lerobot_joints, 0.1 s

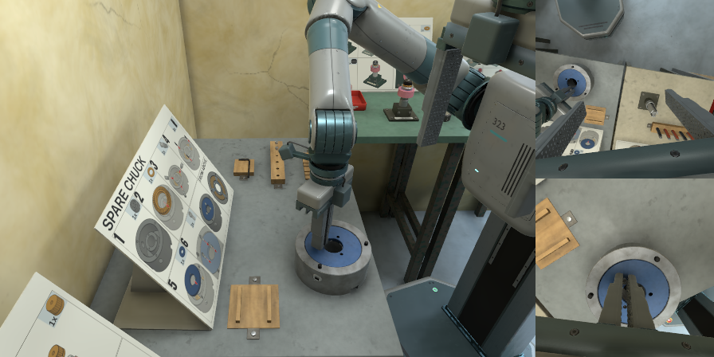R joints 125 11 -125 99 -56 62 126, 569 -15 79, 0 0 -100, -84 -55 0, 8. L joints 145 32 -110 83 133 -107 49, 527 221 414, 0 0 -100, 0 100 0, 128. Torso joints 596. Base. Camera 846 473 648, -25 -76 -59, -95 32 0
{"right_j1.pos": 125.0, "right_j2.pos": 10.9, "right_j3.pos": -124.6, "right_j4.pos": 99.4, "right_j5.pos": -56.4, "right_j6.pos": 62.1, "right_j7.pos": 126.2, "right_grip.pos": 6, "left_j1.pos": 144.6, "left_j2.pos": 32.4, "left_j3.pos": -109.8, "left_j4.pos": 82.9, "left_j5.pos": 133.4, "left_j6.pos": -107.3, "left_j7.pos": 49.2, "left_grip.pos": 100, "t1.pos": 595.7, "forward.pos": 0.0, "left.pos": 0.0, "turn_left.pos": 0.0}

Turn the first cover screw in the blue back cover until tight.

{"right_j1.pos": 126.5, "right_j2.pos": 9.8, "right_j3.pos": -126.9, "right_j4.pos": 99.4, "right_j5.pos": -54.1, "right_j6.pos": 60.3, "right_j7.pos": 137.2, "right_grip.pos": 0, "left_j1.pos": 144.6, "left_j2.pos": 32.3, "left_j3.pos": -109.8, "left_j4.pos": 82.8, "left_j5.pos": 133.4, "left_j6.pos": -107.3, "left_j7.pos": 49.2, "left_grip.pos": 100, "t1.pos": 595.6, "forward.pos": 0.0, "left.pos": 0.0, "turn_left.pos": 0.0}
